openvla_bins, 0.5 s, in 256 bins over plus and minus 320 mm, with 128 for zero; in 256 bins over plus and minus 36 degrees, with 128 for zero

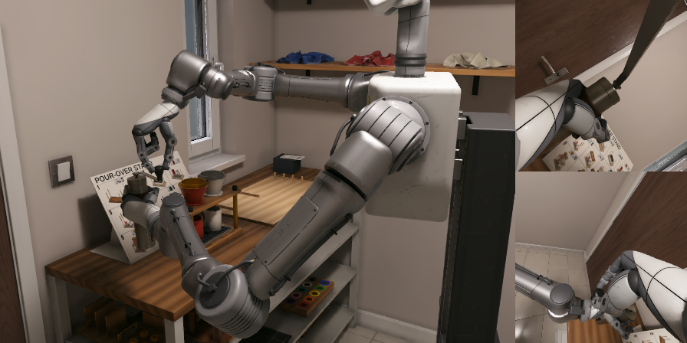R -230 -13 1136, 10 96 25, -92 18 -34, 8, tips 16 33 134, 18 66 135, 7 48 68, -11 47 60. L -305 44 1322, -3 -44 90, 100 7 6, 0, tips 18 -40 122, 22 -46 100, 6 -33 91, -9 -28 80. Base. Camera 1564, -1 -96 -27

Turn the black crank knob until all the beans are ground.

67 132 132 129 128 128 0 128 128 128 128 128 128 128 128 128 128 128 128 128 128 128 128 128 128 0 128 128 128 128 128 128 128 128 128 128 128 128 128 128 128
